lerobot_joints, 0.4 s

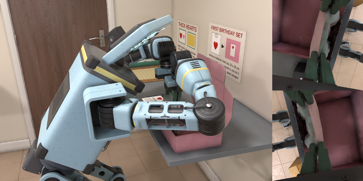R joints 127 36 -66 125 104 -94 1, 394 -84 183, 3 26 -96, 100 -1 3, 6. L joints 136 20 -76 114 105 -94 7, 393 10 184, 3 -12 -99, -100 1 -3, 5. Torso joints 293. Base. Camera -28 -1101 672, 21 90 -37, 97 -24 -4
{"right_j1.pos": 126.6, "right_j2.pos": 36.2, "right_j3.pos": -65.9, "right_j4.pos": 124.5, "right_j5.pos": 104.4, "right_j6.pos": -94.4, "right_j7.pos": 1.4, "right_grip.pos": 5, "left_j1.pos": 135.9, "left_j2.pos": 19.7, "left_j3.pos": -76.1, "left_j4.pos": 114.0, "left_j5.pos": 105.1, "left_j6.pos": -94.5, "left_j7.pos": 6.7, "left_grip.pos": 4, "t1.pos": 293.4, "forward.pos": 0.0, "left.pos": 0.0, "turn_left.pos": 0.0}

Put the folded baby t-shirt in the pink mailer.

{"right_j1.pos": 125.3, "right_j2.pos": 37.2, "right_j3.pos": -67.8, "right_j4.pos": 127.1, "right_j5.pos": 102.8, "right_j6.pos": -92.4, "right_j7.pos": 2.3, "right_grip.pos": 4, "left_j1.pos": 134.1, "left_j2.pos": 19.9, "left_j3.pos": -77.3, "left_j4.pos": 116.4, "left_j5.pos": 103.4, "left_j6.pos": -93.2, "left_j7.pos": 8.4, "left_grip.pos": 0, "t1.pos": 292.5, "forward.pos": 0.1, "left.pos": 0.1, "turn_left.pos": 0.0}
